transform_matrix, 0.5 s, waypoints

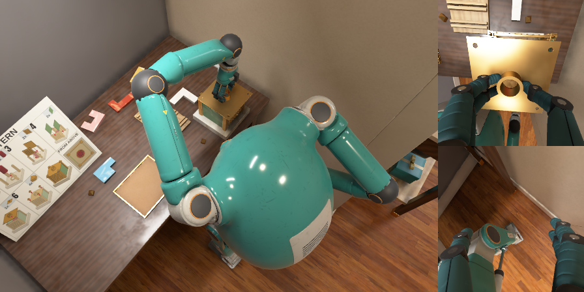R 36 -259 577, 40 -1 -91, -54 -81 -23, 126, tips 0 -75 146, 12 74 147, -12 74 147. L 336 -149 1005, -1 3 -100, 17 -98 -3, 33, tips 0 25 145, 12 -24 147, -12 -25 147. Base. Camera -144 363 2012, 30 -31 -90, -68 -74 3
right matrix: 0.739 -0.540 0.403 0.036 -0.585 -0.811 -0.013 -0.259 0.334 -0.226 -0.915 0.577; gripper: 0.126; thumb: 0.000 -0.075 0.146; index: 0.012 0.074 0.147; middle: -0.012 0.074 0.147
left matrix: 0.985 0.173 -0.006 0.336 0.173 -0.985 0.029 -0.149 -0.001 -0.029 -1.000 1.005; gripper: 0.033; thumb: 0.000 0.025 0.145; index: 0.012 -0.024 0.147; middle: -0.012 -0.025 0.147
base: 0.000 0.000 0.000

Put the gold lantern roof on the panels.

left matrix: 0.986 0.165 -0.004 0.324 0.165 -0.986 0.028 -0.168 0.001 -0.029 -1.000 1.006; gripper: 0.018; thumb: 0.000 -0.005 0.132; index: 0.012 -0.001 0.138; middle: -0.012 -0.001 0.138
